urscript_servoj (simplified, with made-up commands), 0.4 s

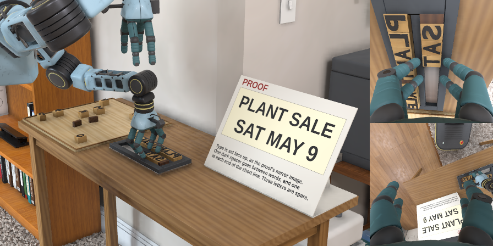R joints 134 75 -105 125 -64 106 143, 343 -280 425, 0 0 -100, 0 100 0, 112, tips 19 -66 131, 19 66 131, -19 66 131, -19 -66 131. L joints 30 10 -53 85 25 -96 72, 437 45 40, 4 5 -100, -93 -37 -6, 39, tips 19 28 131, 19 -27 131, -19 -24 130, -19 24 130. Torso joints 738. Base. Camera 47 -1586 736, 28 90 -34, 95 -30 0
right: servoj([2.3433, 1.3019, -1.8250, 2.1842, -1.1152, 1.8540, 2.4936])
right: rq_move(0)
right: set_thumb([0.019, -0.066, 0.131])
right: set_index([0.019, 0.066, 0.131])
right: set_middle([-0.019, 0.066, 0.131])
right: set_ring([-0.019, -0.066, 0.131])
left: servoj([0.5178, 0.1729, -0.9255, 1.4755, 0.4427, -1.6757, 1.2548])
left: rq_move(166)
left: set_thumb([0.019, 0.028, 0.131])
left: set_index([0.019, -0.027, 0.131])
left: set_middle([-0.019, -0.024, 0.130])
left: set_ring([-0.019, 0.024, 0.130])
set_torso([0.738])
set_base([0.000, 0.000, 0.0000])

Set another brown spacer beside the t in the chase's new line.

right: servoj([2.3438, 1.3004, -1.8245, 2.1849, -1.1143, 1.8538, 2.4957])
left: servoj([0.4777, 0.3073, -0.8622, 1.6849, 0.4975, -1.7730, 1.2305])
left: rq_move(165)
left: set_thumb([0.019, 0.027, 0.131])
left: set_middle([-0.019, -0.027, 0.131])
left: set_ring([-0.019, 0.027, 0.131])
